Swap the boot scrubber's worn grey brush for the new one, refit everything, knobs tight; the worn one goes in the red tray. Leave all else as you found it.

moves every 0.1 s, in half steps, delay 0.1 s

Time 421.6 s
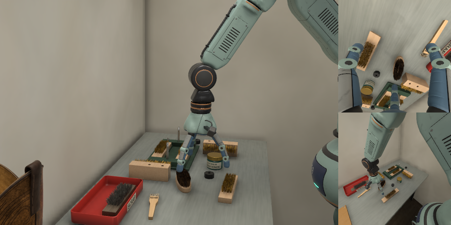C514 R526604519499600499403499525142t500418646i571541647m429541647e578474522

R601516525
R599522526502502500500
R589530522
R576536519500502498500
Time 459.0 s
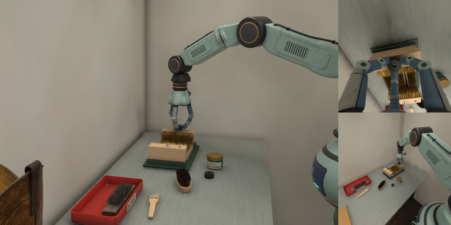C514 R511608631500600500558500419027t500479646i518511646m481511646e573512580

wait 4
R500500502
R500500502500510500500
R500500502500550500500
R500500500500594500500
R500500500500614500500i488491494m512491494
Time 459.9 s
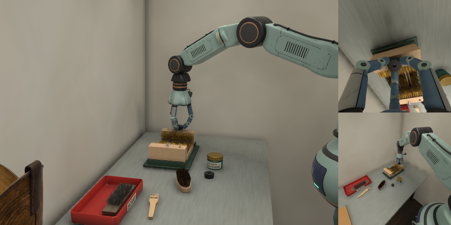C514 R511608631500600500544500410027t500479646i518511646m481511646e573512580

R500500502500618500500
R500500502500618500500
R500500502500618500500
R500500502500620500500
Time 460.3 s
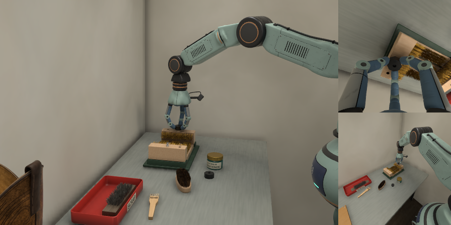C514 R511608630500600500460500408027t500479646i518511646m481511646e573512579

R500500502500620500500
R500500502500618500500
R500500502498620500500
R500500502498620500500
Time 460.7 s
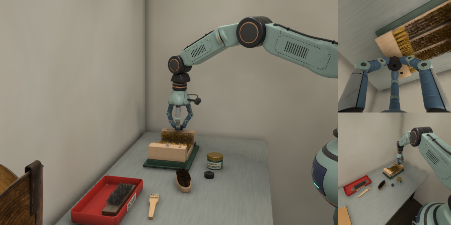C514 R511608631500600500404500473027t500479646i519510646m481511646e572512579

R500502502500620500500m510490494
R500502502500618500500
R500500502500620500500
R500500502500620500500
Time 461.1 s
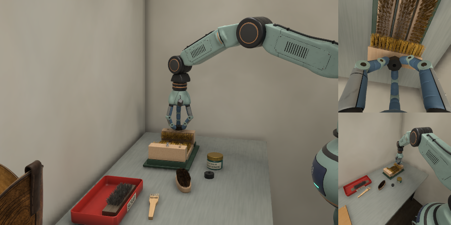C514 R510608631499600500419500558027t500478646i519510646m482511646e572512580

R500500502500618500500i487493494
R502500501500620500500
R502502500500618500500
R500502500500618500500
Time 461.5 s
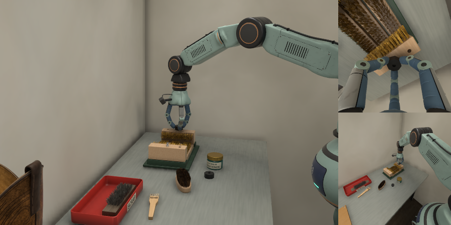C514 R511608631500600500506500600027t500478646i519510646m481510646e572512580

R500500500500618500500
R500500500500620500500
R500500500500618500500
R500500500500620500500
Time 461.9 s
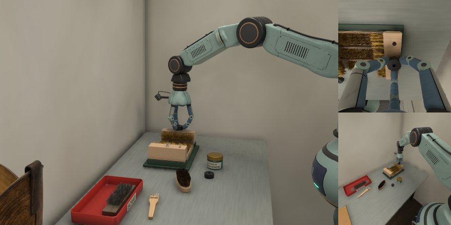C514 R511608631500600500574500567027t500478646i518510646m481510646e573512580

R500502500500618500500
R500500500500620500500
R500500500500612500500
R500502502500570500500
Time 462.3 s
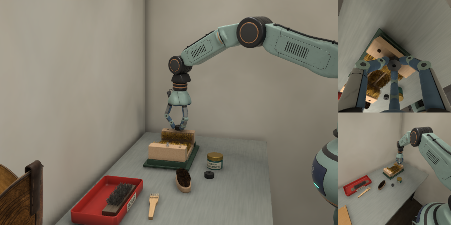C514 R511608631500600500599500485027t500478646i518510646m481510646e573512580

hold
hold
R500500502500500500500
hold
Rt500509497i492494496m509494496
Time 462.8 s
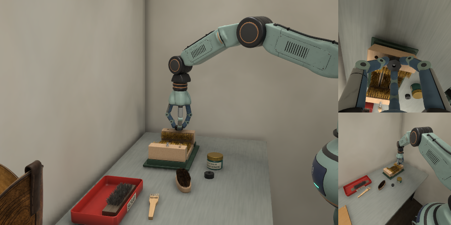C514 R511608631500600500589500455027t500478646i518511646m480510646e573512580

R498500500500498500500t500503499i497498499m503498499
Rt500499500i501501500m499501500
R498500500500496500500t500497500i503501500m497501500
R498500500500488500500t500495500i504502500m496502500
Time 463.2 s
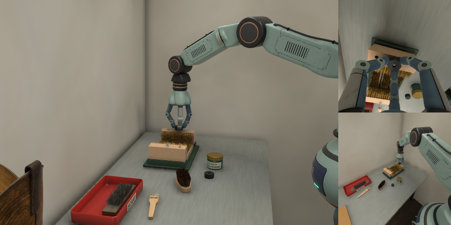C514 R511608631500600500590500455030t500477646i519512647m479511646e573512580

R500500500500448500500
R500500500500406500500m499501500
R500500500500386500500i503501500m500501500
R500500500500384500500t500499500m500501500
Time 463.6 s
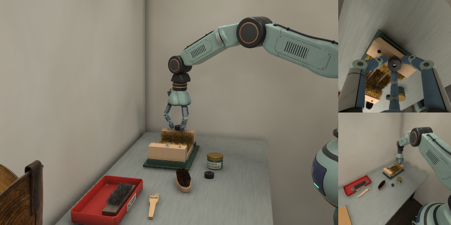C514 R511608631500600500600500503038t500473646i522514647m476513646e572512580

R500500500500382500500
R500500500500382500500m499501500
R500500500500380500500
R500500500500380500500
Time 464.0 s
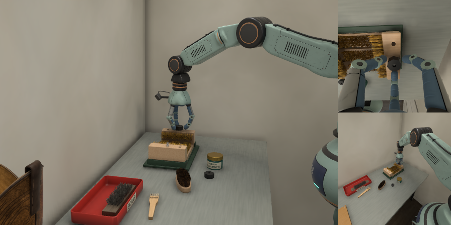C514 R511608631500600500561500579040t500472647i524514647m476514646e572512580

R500500500500382500500
R500500500500382500500
R500500500500384500500
R500500500500382500500
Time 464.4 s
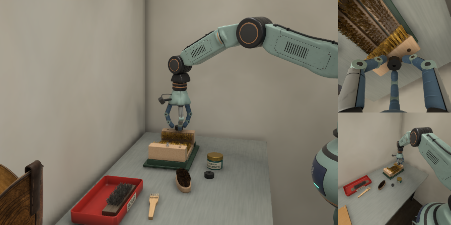C514 R511608631500600500478500598041t500472647i524514647m475514646e572513580

R500500500500380500500
R500500500500382500500
R500500500500380500500
R500500500500380500500
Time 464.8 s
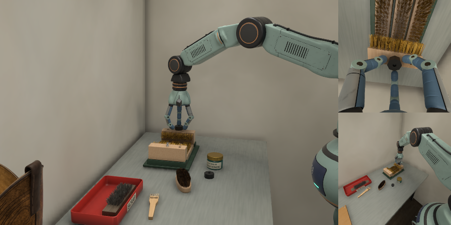C514 R511608631500600500410500544041t500472647i524514647m475514646e572512580

R500500500500382500500
R500500500500382500500
R500500500500380500500
R500500500500382500500
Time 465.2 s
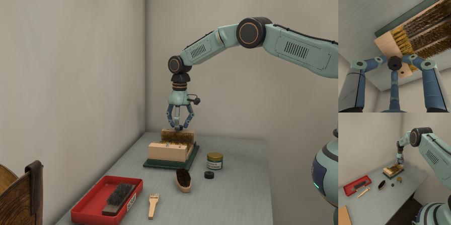C514 R511608631500600500415500448041t500472647i524514647m475514646e572513580

R500500500500382500500
R500500500500384500500
R500500500500380500500
R500500500500380502500
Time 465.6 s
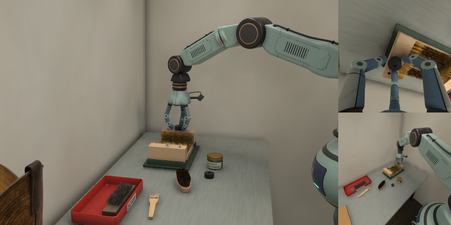C514 R511608631500600499475499403041t500472647i524514647m475514646e572513580

R500500500500380502500
R500500500502388500500
R500500500502430500500
R500500500500476500500
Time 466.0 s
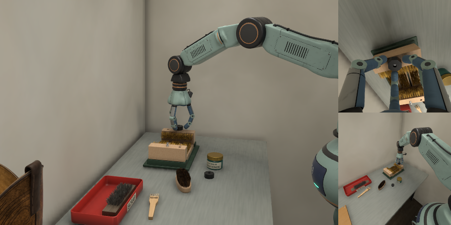C514 R511608631500600500555500416041t500472647i524514647m475514646e572513580

hold
hold
R500500500500502500500t500505500i496497500m504498500
hold
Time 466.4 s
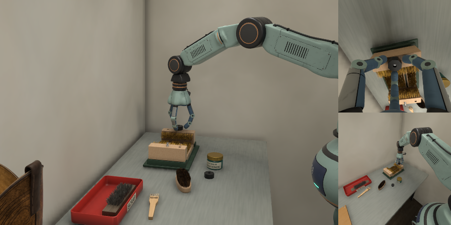C514 R511608631500600500558500419040t500472647i524514647m475514646e572513580

R500500500500504500500t500505500i496498500
R500500500500512500500t500505500i495498500m504498500
R500500500500548500500t500505500i495498500m504498500
R500500500500586500500t500500499i499500500
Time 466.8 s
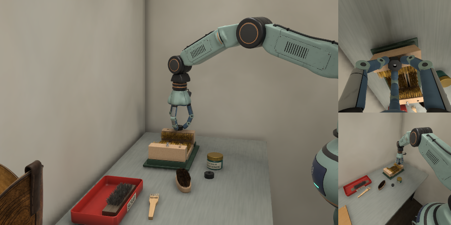C514 R511608631500600500550500414030t500478647i520511647m479512647e572513580

R500500500500604500500t500503498i494497497m504497498
R500500500500610500500t500507496i489495494m509493495
R500500500500610500500t500511496i484493492m513491493
R500500500500612500500
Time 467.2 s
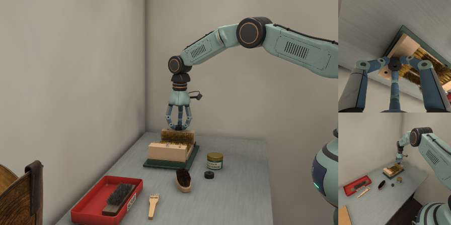C514 R511608631500600500476500403027t500479646i519510646m481512646e572513580

R498500500500610500500
R498500500500608500500m512491494
R498500500500610500500
R498500500500612500500
